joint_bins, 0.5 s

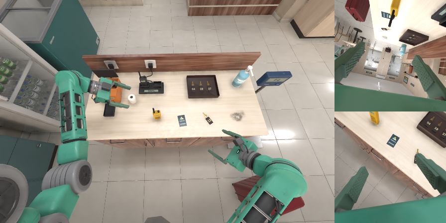R joints 2 -28 62 73 78 -116 131, 458 -98 295, 16 62 -77, 98 0 21, 104. L joints 52 -38 72 64 105 -134 143, 368 396 299, 50 -64 -58, 76 65 -5, 104. Torso joints 561. Base. Camera 245 35 879, 30 23 -93, 61 -79 0

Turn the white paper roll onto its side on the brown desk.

128 128 128 128 128 128 128 255 128 128 128 128 128 128 128 255 128 124 133 86
